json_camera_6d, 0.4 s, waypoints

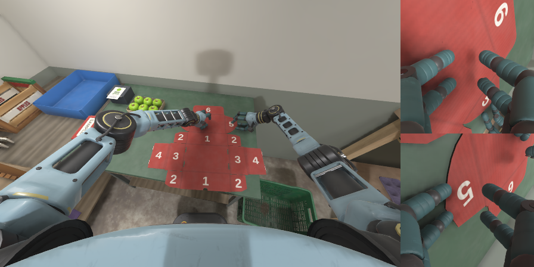R 214 -63 789, -65 12 75, -62 -66 -43, 32, tips 19 -25 131, 19 24 131, -19 24 131, -19 -26 132. L 31 -80 803, 43 -4 90, 46 -85 -25, 26, tips 19 20 131, 19 -22 131, -19 -21 131, -19 21 131. Base. Head 0 55. Camera 639, 0 -58 -82
{"right": {"position": [0.214, -0.063, 0.789], "rotation": [-0.443, 0.740, -0.506, -0.616, -0.661, -0.429], "gripper": 0.032, "thumb": [0.019, -0.025, 0.131], "index": [0.019, 0.024, 0.131], "middle": [-0.019, 0.024, 0.131], "ring": [-0.019, -0.026, 0.132]}, "left": {"position": [0.031, -0.080, 0.803], "rotation": [-0.778, -0.520, 0.352, 0.455, -0.854, -0.253], "gripper": 0.026, "thumb": [0.019, 0.020, 0.131], "index": [0.019, -0.022, 0.131], "middle": [-0.019, -0.021, 0.131], "ring": [-0.019, 0.021, 0.131]}, "base": [0.000, 0.000, 0.000], "head": [-0.002, 0.958]}

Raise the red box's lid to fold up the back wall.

{"right": {"position": [0.205, -0.067, 0.787], "rotation": [-0.435, 0.736, -0.519, -0.585, -0.669, -0.458], "gripper": 0.033, "thumb": [0.019, -0.026, 0.131], "index": [0.019, 0.024, 0.131], "middle": [-0.019, 0.024, 0.131], "ring": [-0.019, -0.018, 0.131]}, "left": {"position": [0.034, -0.071, 0.812], "rotation": [-0.777, -0.509, 0.369, 0.448, -0.860, -0.243], "gripper": 0.043, "thumb": [0.019, 0.021, 0.131], "index": [0.019, -0.039, 0.134], "middle": [-0.019, -0.045, 0.133], "ring": [-0.019, 0.021, 0.131]}, "base": [0.000, 0.000, 0.001], "head": [-0.003, 0.958]}
